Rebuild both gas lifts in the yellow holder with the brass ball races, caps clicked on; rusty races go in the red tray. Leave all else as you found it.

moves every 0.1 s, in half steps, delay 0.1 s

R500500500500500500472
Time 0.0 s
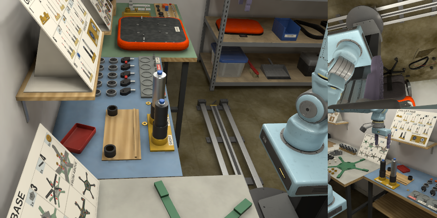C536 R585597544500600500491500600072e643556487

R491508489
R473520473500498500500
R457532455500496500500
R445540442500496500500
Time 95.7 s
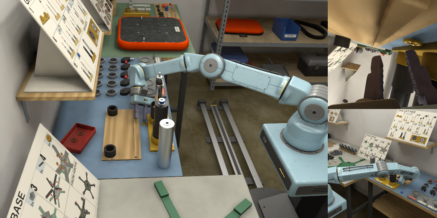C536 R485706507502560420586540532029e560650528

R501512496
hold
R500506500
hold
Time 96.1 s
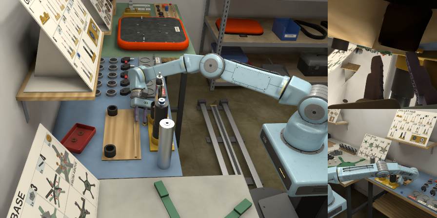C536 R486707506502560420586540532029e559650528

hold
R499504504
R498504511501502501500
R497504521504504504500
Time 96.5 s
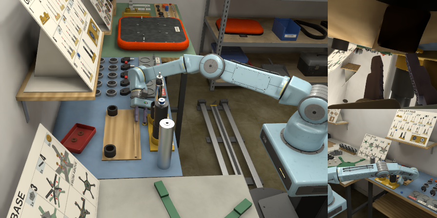C536 R486707506502560420586540532028e559651528

R496502531507504507500
R496504540510506509500
R495502544512508511500
R497502548516508512500
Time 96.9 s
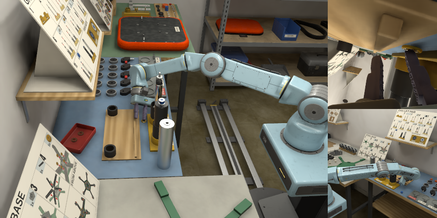C536 R485707511498563422586541531028e561649530

R496504545519510512500
R498502547522510512500
R501504547522510512500
R506504544522510509500
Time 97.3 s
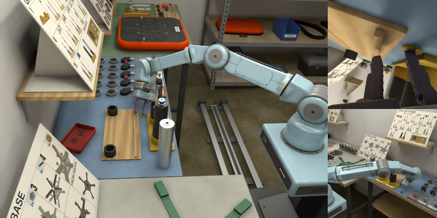C536 R484707522486572433584545531028e564642535

R509504541520510508500
R509504532519508506500
R510504525516506504500
R506504514
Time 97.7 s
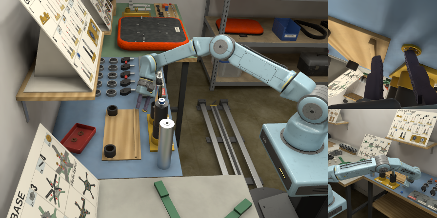C536 R486707530477580445583545532028e569633538

hold
hold
hold
R500490500501496501500
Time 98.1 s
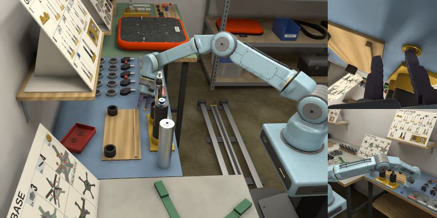C536 R487708532476582448584545532028e570631538

R500478503503492506500
R500476506508480512500
R503484511514466518500
R509492514524458519500
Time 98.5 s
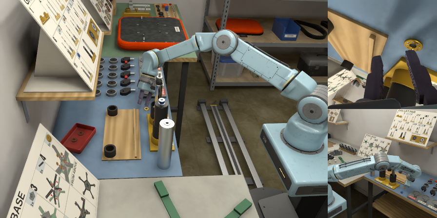C536 R487704533477583449576548543029e570629538

R515496511531454517500
R516500504535452513500
R514504499534454507500e498476482
R514504497536454503500
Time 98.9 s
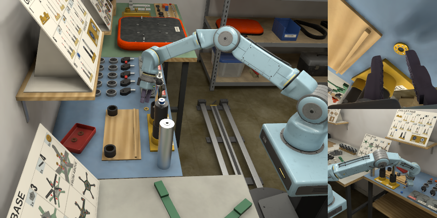C536 R490704535483591462550541577029e571624537

R513504495537452501500
R511504491534452498500
R511504491534452496500
R510506492531456493500
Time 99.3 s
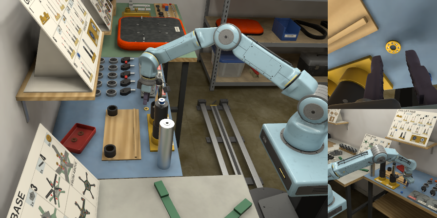C536 R493704534493598483517518597029e569619530

R507506493527460492500
R504516496517472494500
R501520496508486497500
R500514500504496498500
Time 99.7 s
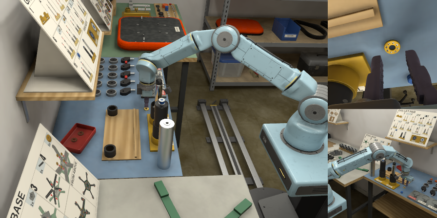C536 R494707533499600499492501600029e566617523

R500504500
hold
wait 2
R500510500
R500520500
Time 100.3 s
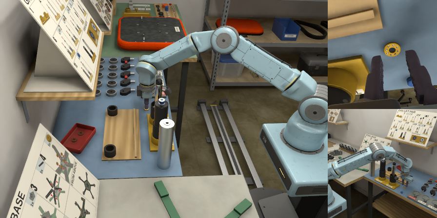C536 R494708533500600500491500600029e565618522

R500524500
R501520501
R501512501
hold
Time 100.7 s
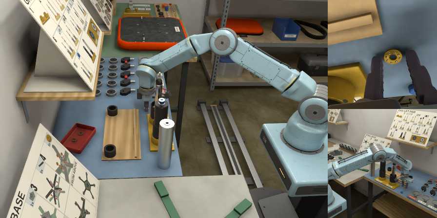C536 R494712533500600500491500600029e564621522

hold
R500500500500500500490
hold
hold
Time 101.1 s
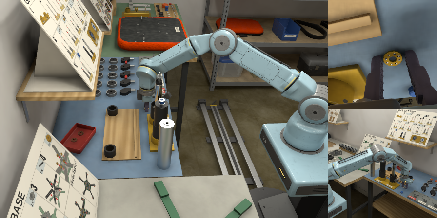C536 R494713533500600500491500600024e564621523

hold
R500496500
R499472499500500500495
R498442496500498500500
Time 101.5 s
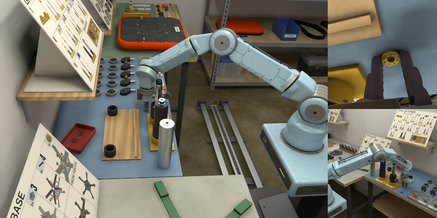C536 R494713533500600500491500600022e564621523

R501414487500496500500
R500400479500494500500
R500392473500494500500
R499392472500492500500e522450482
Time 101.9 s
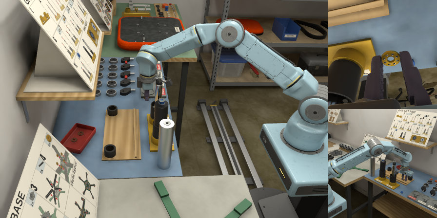C536 R494692529499600500488500599022e568611520

R499394472500492500500
R500394473500492500500
R503394470499492499500
R507396469499492499500
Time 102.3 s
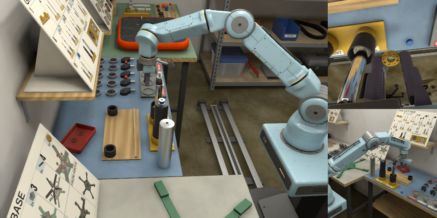C536 R494669523499600500482500598022e573600515

R520400464500494500500
R532408459500496500500
R546428455
R552454455
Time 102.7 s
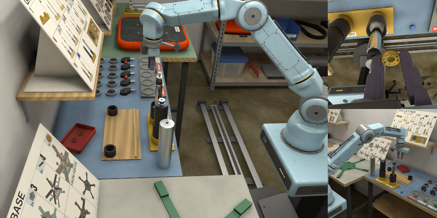C536 R499647515499600500478500598022e579589508

R540482468
R522502485
hold
R501502499
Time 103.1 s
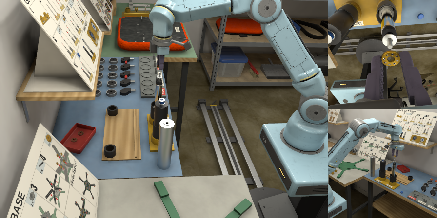C536 R507644509500600500478500598022e587581505

hold
R500502500
hold
hold
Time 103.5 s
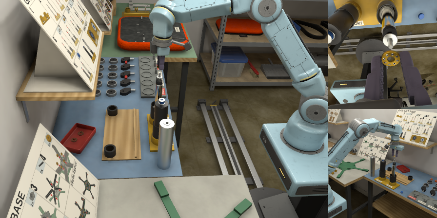C536 R507645509500600500478500598022e587580505

R501512501
R503526503
R501532501
R500530500
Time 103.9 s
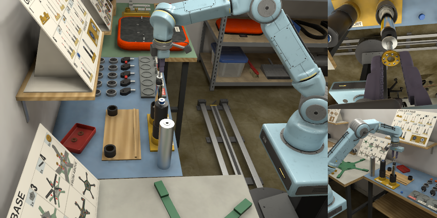C536 R507648509500600500478500598022e587581506

R500528500
R500528500
R500516500
R500506500
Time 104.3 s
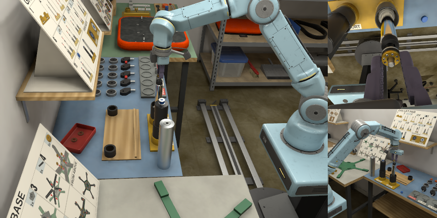C536 R507654509500600500478500598022e586582506

hold
hold
R500500500501500499511
Re500502506
hold
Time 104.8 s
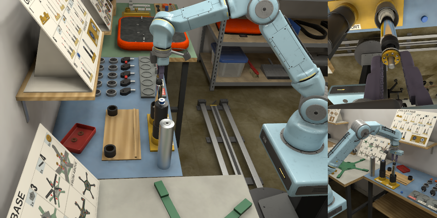C536 R507655509500600500478500598026e586582506

hold
R501494499
R500476497
R501456493
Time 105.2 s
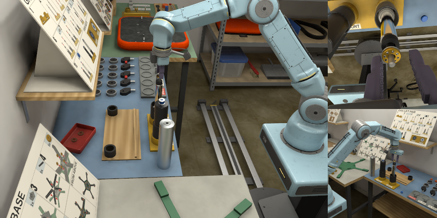C536 R507654509500600500478500598033e586582507

R502454477500498500500
R504464457
R504486430500496500500
R507508412500494500500
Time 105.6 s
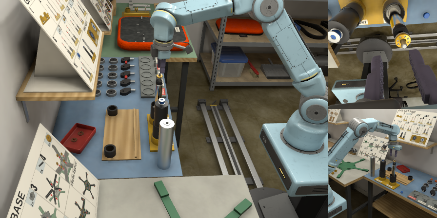C536 R508645502500600500477500597033e588580504

R507528406500492500500
R509538413500494500500
R507546430500496500500
R503552452500496500500
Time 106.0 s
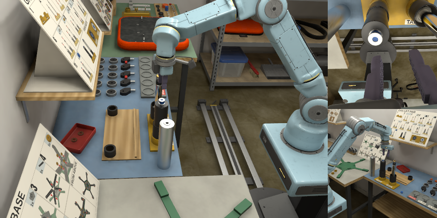C536 R509651483500600500472500596033e587578496

R500550479
R499542499
R499524504
hold
